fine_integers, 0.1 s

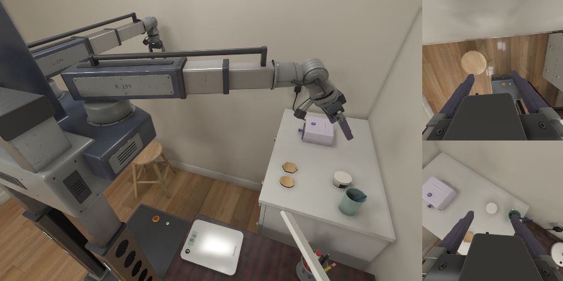R 304 -856 1197, 28 -51 -81, -87 -49 0, 80. L 793 169 1153, 0 0 -100, 0 -100 0, 80. Camera -354 -713 1625, 69 34 -63, 39 -92 -7
30444,-85592,119687,23549,-13804,7512,8000,79271,16934,115340,-31403,0,10,8000

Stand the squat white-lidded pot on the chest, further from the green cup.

30498,-85588,118021,23552,-13811,7508,8000,79253,16947,113671,-31411,0,6,8000
